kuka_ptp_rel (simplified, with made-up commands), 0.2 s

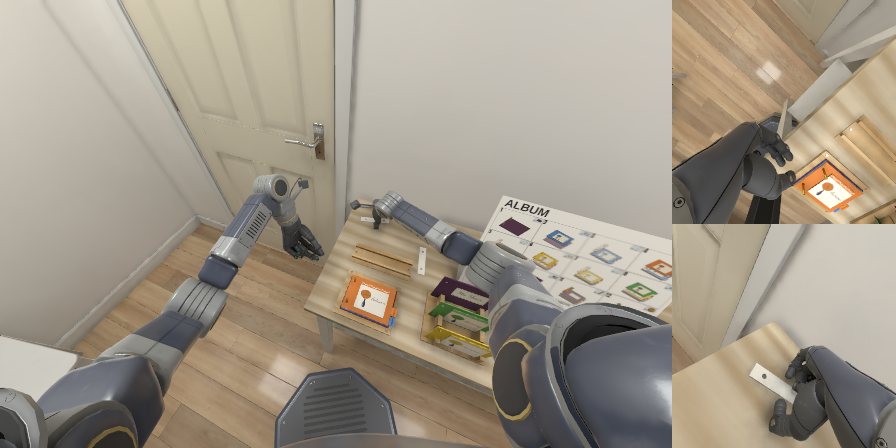R joints 32 56 -83 54 29 -48 52, 657 -237 -3, 0 0 -100, 97 -23 0, 19, tips 17 23 107, 17 71 108, 6 43 74, -10 40 66, -21 38 59. L joints 5 49 -39 60 52 -107 87, 473 -3 100, -57 -66 -49, -25 -42 87, 12, tips 15 -33 124, 23 -60 125, 6 -60 126, -10 -40 66, -22 -39 60. Torso joints 619. Base. Camera 111 -11 675, 63 -8 -77, -13 -99 0

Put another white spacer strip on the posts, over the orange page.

R: PTP_REL {A1 -0.09, A2 -0.05, A3 0.00, A4 -0.20, A5 -0.01, A6 0.14, A7 -0.01}
R: GRIP(18.4)
L: PTP_REL {A1 -0.02, A2 0.03, A3 0.00, A4 -0.06, A5 0.01, A6 0.01, A7 -0.02}
L: GRIP(11.7)
